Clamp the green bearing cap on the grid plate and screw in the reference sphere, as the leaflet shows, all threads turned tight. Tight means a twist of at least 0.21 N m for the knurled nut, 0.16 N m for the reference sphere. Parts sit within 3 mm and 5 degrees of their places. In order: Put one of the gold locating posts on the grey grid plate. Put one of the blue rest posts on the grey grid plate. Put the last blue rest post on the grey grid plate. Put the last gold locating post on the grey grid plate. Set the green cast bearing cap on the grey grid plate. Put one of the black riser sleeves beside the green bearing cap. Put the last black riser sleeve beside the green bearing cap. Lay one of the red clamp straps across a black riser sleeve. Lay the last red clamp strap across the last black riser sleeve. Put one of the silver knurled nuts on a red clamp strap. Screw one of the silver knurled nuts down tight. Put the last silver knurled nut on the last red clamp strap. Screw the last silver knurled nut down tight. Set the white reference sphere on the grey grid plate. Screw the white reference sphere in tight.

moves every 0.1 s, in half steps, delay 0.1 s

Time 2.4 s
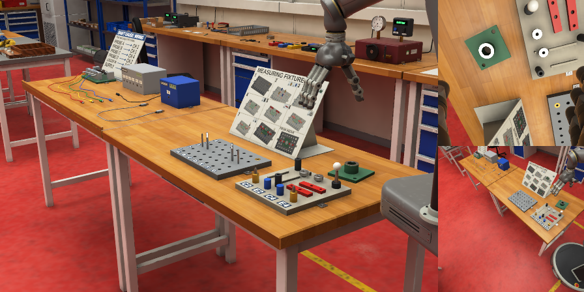C519 R591604665500600500403500474152t500408676i530590678m500590678r470590678e630512577

hold
B500500502
B498500508
B496500517
B494500526
B493500533
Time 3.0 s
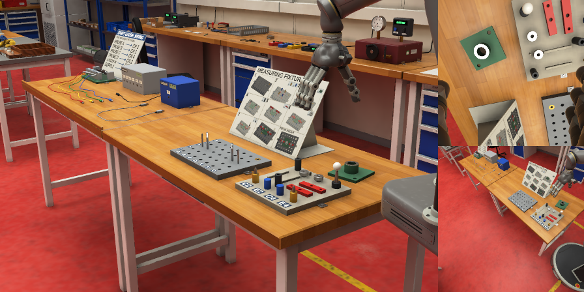C519 R585604660500600500405500470152t500408676i530590678m500590678r470590678e628512575

R499500498 B492500541
B490500548
B488499555
R499498498 B487499560
B486499565
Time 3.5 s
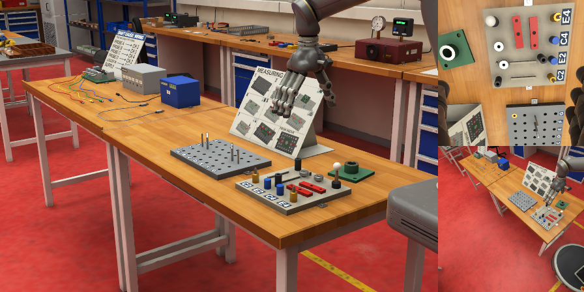C519 R564604643500600500411500454152t500408676i530590678m500590678r470590678e623512568

B485499569
R500500497 B484499574
B483499577
B483499580
B483499581
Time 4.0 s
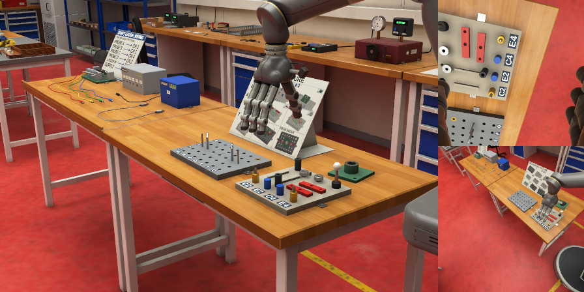C519 R535604603500600500429500429152t500408676i530590678m500590678r470590678e614512548

B482499582
R500500500 B482499581
B483499580
B483499578
B484499575
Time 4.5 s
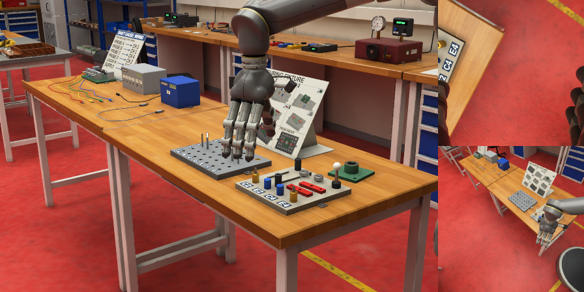C519 R520604557500600500454500411152t500408676i530590678m500590678r470590678e612512528

B485499572
B485499567
B486499561
B488499556
R500500503 B490499550
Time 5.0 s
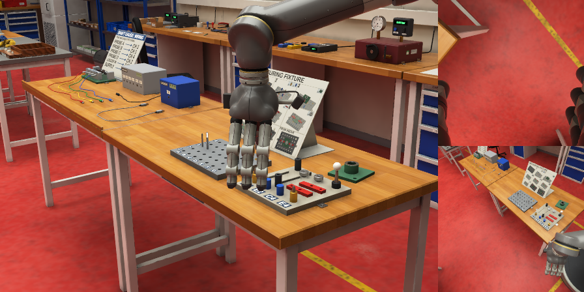C519 R519604517500600500478500402152t500408676i530590678m500590678r470590678e615512512

B491499542
B492499534
B494499527
R500500503 B496500519
B498500510
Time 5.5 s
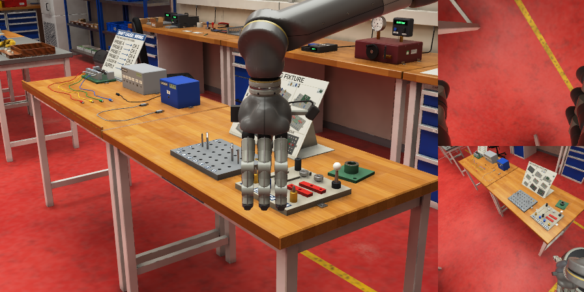C519 R521604499500600500490500401152t500408676i530590678m500590678r470590678e617512506

B501500504
R500500503 B507500505
B516500511
B527500518
B536500524
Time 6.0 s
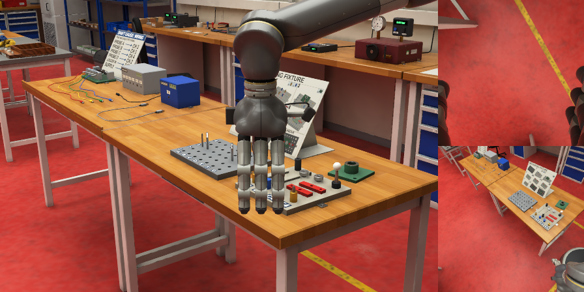C519 R515604494500600500494500400152t500408676i530590678m500590678r470590678e611512504

R497502497 B544501530
B551501535
B557502538
B562502541
B566502542
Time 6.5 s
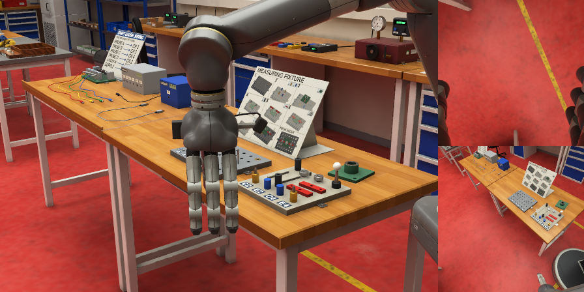C519 R489604474500600500507500400152t500408676i530590678m500590678r470590678e582512496

B567503544
B567503545
B566503542
B564502540
B559502538
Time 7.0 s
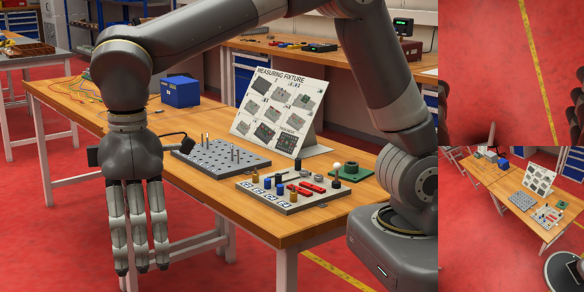C519 R462604447500600500522500402152t500408676i530590678m500590678r470590678e554512485

B554502536
B547502531
B539501524
B530501518
B521501513
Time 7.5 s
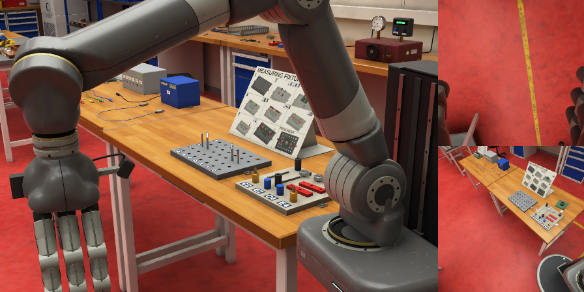C519 R442604421500600500534500406152t500408676i530590678m500590678r470590678e526512469

R501498502 B511501507
hold
hold
hold
R500500500
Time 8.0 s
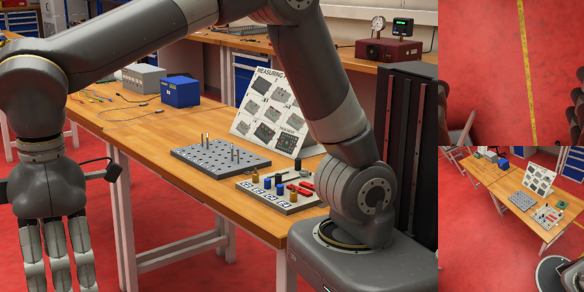C519 R441604419500600500535500406152t500408676i530590678m500590678r470590678e524512467

hold
hold
B501500499
B504500495
B508500488
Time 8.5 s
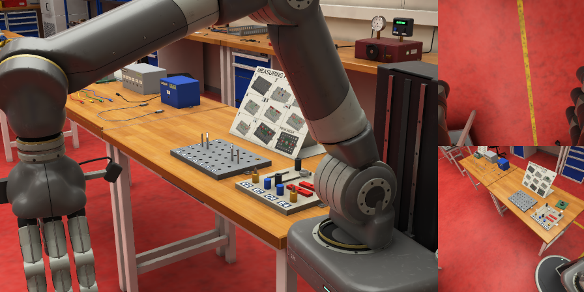C519 R440604419500600500535500406152t500408676i530590678m500590678r470590678e523512467

B512500481
B516500475
R498500501 B520499469
B523499462
B527499458
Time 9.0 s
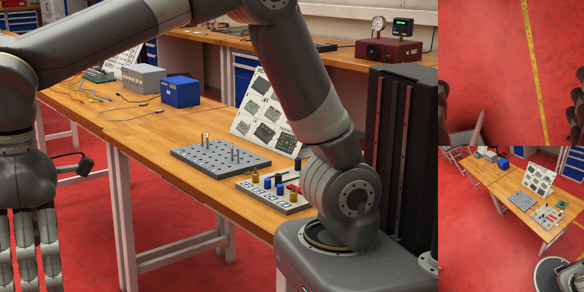C519 R424604430500600500525500403152t500408676i530590678m500590678r470590678e512512470

R498500501 B531499454
B535498448
B538498442
B541497439
R501500502 B543497435
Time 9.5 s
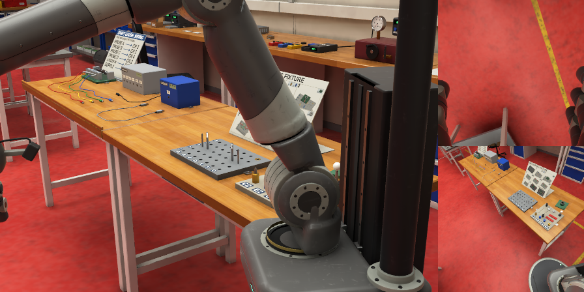C519 R397604457500600500505500400152t500408676i530590678m500590678r470590678e491512478

B545497433
B548496429
B551496426
B552496425
B553496422
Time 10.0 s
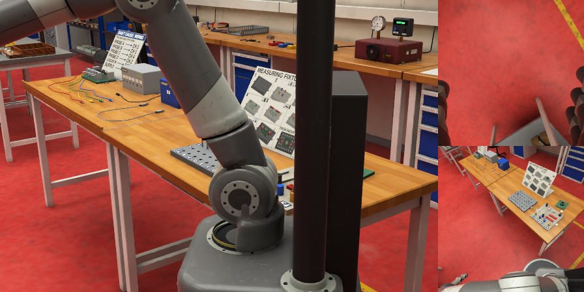C519 R369604502500600500477500403152t500408676i530590678m500590678r470590678e465512495

R501500502 B554495420
R500500503 B556495419
B557495420
B556495419
B556495418
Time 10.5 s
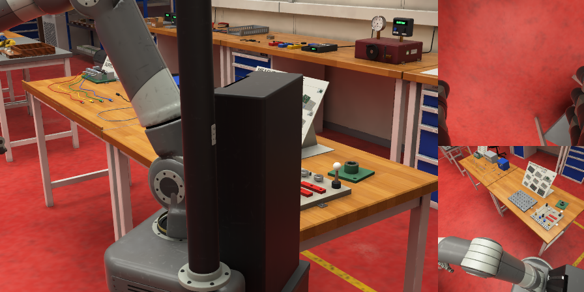C519 R354604554500600500451500413152t500408676i530590678m500590678r470590678e447512517

B556495419
B556495420
B555495420
B553495423
B552496425
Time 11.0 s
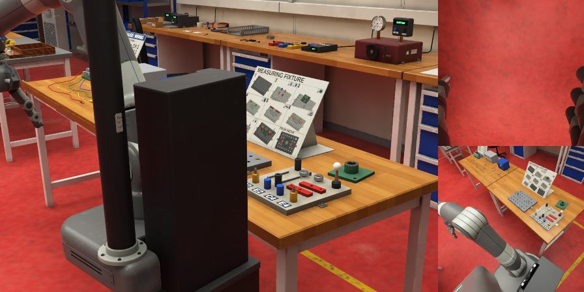C519 R358604620500600500424500435152t500408676i530590678m500590678r470590678e431512557

B550496428
B548496429
B546496433
B544497437
B541497442
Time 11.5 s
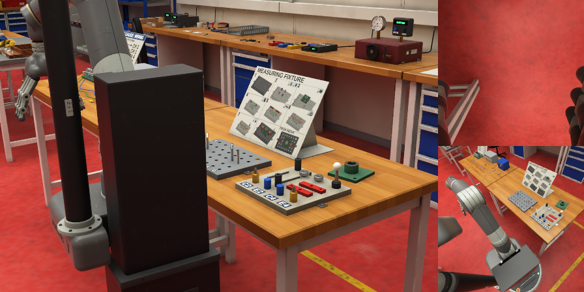C519 R376604668500600500409500459152t500408676i530590678m500590678r470590678e429512588

B538497446
B534497452
B531498458
B528498464
R497500497 B524498468
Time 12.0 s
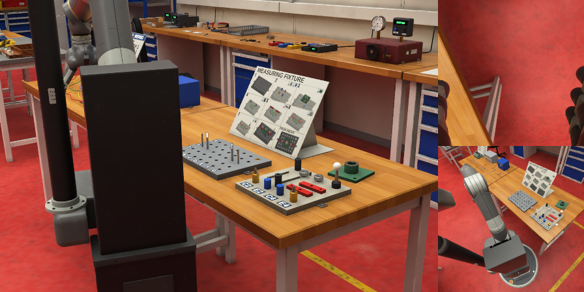C519 R397604699500600500403500477152t500408676i530590678m500590678r470590678e433512610

R499500498 B520499474
B517499481
B513499485
R499500498 B508499489
B504499493
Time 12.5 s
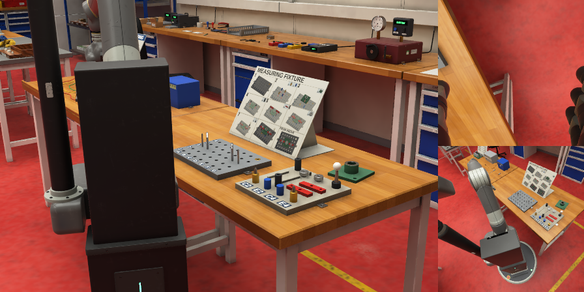C519 R406604710500600500401500485152t500408676i530590678m500590678r470590678e436512619

B502499494
B502499487
B505499474
R504500502 B508499462
B511499453
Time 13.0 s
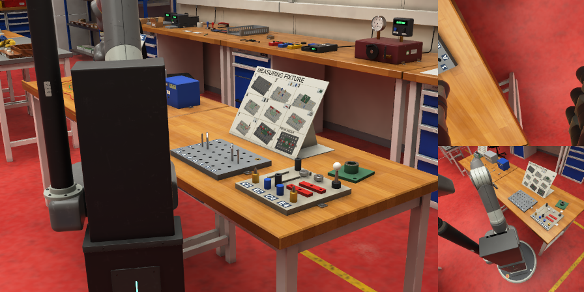C519 R415604714500600500400500491152t500408676i530590678m500590678r470590678e438512620

R501500502 B513499445
B514498439
R503500500 B515498434
B516498431
B516498431
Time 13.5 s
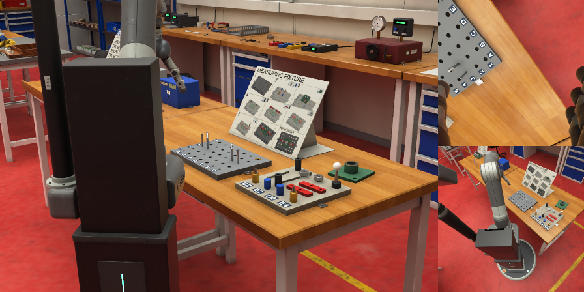C519 R457604726500600500402500518152t500408676i530590678m500590678r470590678e454512630

B515498433
B514498437
B512499444
B510499454
R497500500 B508499463
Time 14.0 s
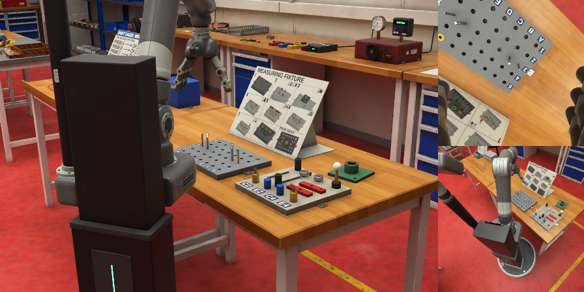C519 R494604727500600500409500541152t500408676i530590678m500590678r470590678e469512634

B505499474
B502499486
R494498500
hold
R500500500
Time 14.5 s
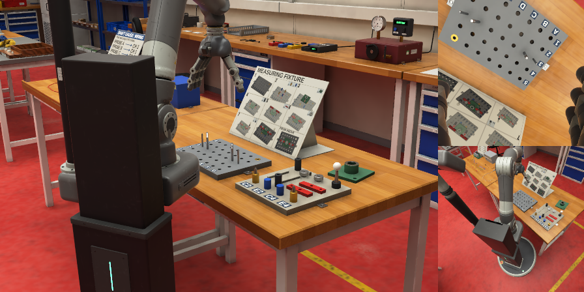C519 R500604726500600500411500545152t500408676i530590678m500590678r470590678e472512634

hold
hold
hold
hold
Ri500501500r500501500 B500500500
Ri500507497r500507497
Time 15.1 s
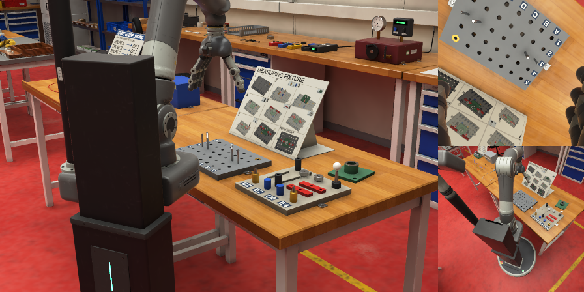C519 R501604726500600500411500545152t500408676i530590678m500590678r470590678e472512634

Ri500517491r500517491
Ri500522487r500522487
Ri500517490r500517490
Ri500516489r500516489
Ri500511492r500511492
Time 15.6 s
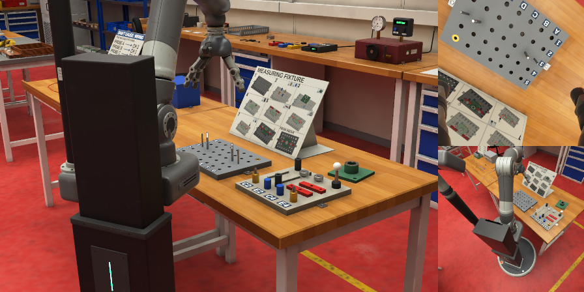C519 R501604726500600500411500545152t500407676i530611667m500590678r470611667e472512634

Ri500509492r500509492
hold
Rt500505500m500495500
R502502496t500512500i500502499m500488500r500502499
R504502489t500511500m500489500
